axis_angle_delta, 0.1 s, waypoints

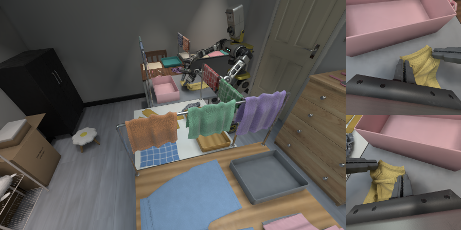R 618 27 868, 49 41 -77, 59 -81 -6, 4. L 621 133 867, 51 -35 -79, -52 -85 4, 4. Base. Camera 975 1458 1583, -12 -76 -64, -98 20 -6

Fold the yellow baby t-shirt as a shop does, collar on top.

right position: -2.8 -0.2 2.7; rotation: -0.22 -0.48 0.85 0.1; gripper: 0.4
left position: -3.0 0.0 2.7; rotation: -0.56 -0.56 -0.61 0.1; gripper: 0.4
base: 0.0 0.0 0.0
